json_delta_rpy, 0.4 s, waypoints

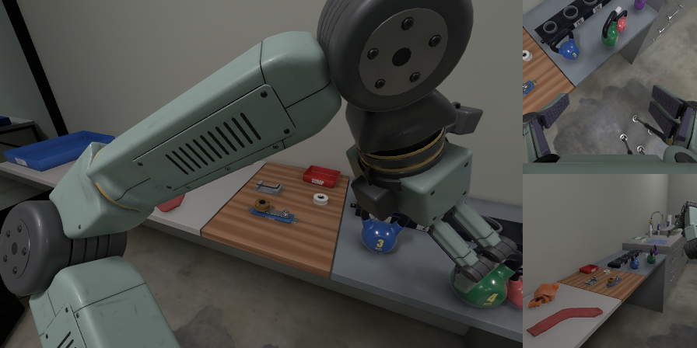R 504 -123 323, 32 -42 -85, -82 -58 -2, 120. Base. Camera 246 18 523, 87 18 -46, 20 -98 0

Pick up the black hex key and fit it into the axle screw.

{"arm": {"position": {"x": 8.5, "y": 1.3, "z": -4.7}, "rotation": {"roll": 1.6, "pitch": -1.2, "yaw": -2.2}, "grip": 0.67}}
